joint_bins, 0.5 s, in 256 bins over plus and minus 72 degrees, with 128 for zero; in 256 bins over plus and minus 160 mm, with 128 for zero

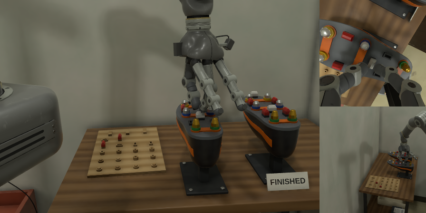R joints -16 41 -40 103 14 57 80, 574 -149 195, -5 -5 -100, -66 -75 7, 11, tips 0 -21 176, 30 124 157, 0 13 179, -30 124 158. Torso joints 791. Base. Camera -159 -379 427, 86 40 -30, 41 -91 -3

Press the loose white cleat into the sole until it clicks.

146 118 151 133 115 114 58 0 128 133 128 128 129 128 128 126 128 128 127 127 128 128 128 128
